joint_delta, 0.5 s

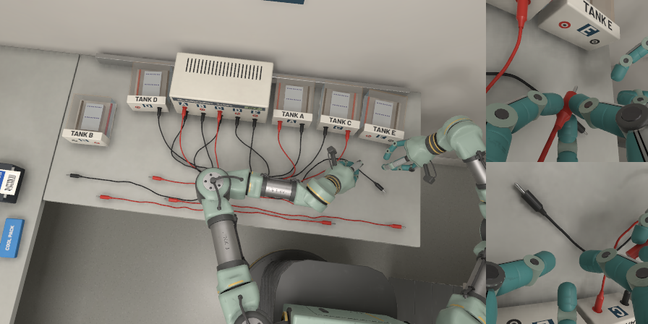R joints 75 37 -65 77 141 -114 7, 544 -173 106, -17 46 -87, 38 85 38, 26, tips 0 -20 147, 18 11 147, -18 11 147. L joints 78 27 -91 119 51 -66 -104, 521 -64 104, 55 -58 -60, 38 -47 80, 8, tips 0 11 146, 11 -6 146, -11 -6 146. Torso joints 308. Base. Camera 206 252 1242, 25 3 -97, 11 -99 0

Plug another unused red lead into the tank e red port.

R501499499503499501504500i501500500m500500500 L500503501503499501500492t500488494i486507492m516510490 B509448597
